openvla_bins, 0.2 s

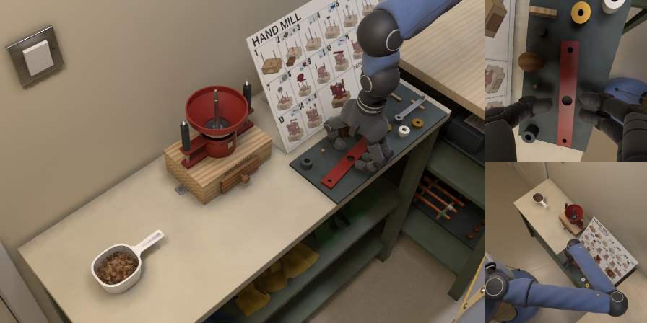R 257 -15 1387, -7 58 81, 76 56 -34, 42, tips 0 -33 159, 15 32 160, -15 32 160. Base. Camera 1095, 0 -63 -78

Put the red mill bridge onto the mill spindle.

128 132 133 128 128 128 70 128 128 128 128 128 128 128 128 128 128 128 128
